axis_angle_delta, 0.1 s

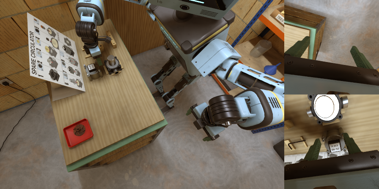R 550 -114 148, -1 0 -100, 3 100 0, 61. L 307 463 231, 0 0 -100, 0 100 0, 110. Base. Camera 589 470 838, -21 -36 -91, -89 46 3

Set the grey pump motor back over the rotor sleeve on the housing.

right position: 3.7 -0.2 -0.9; rotation: -0.13 -0.69 -0.71 0.7
left position: 0.0 0.0 0.0
base: 0.0 0.0 0.0
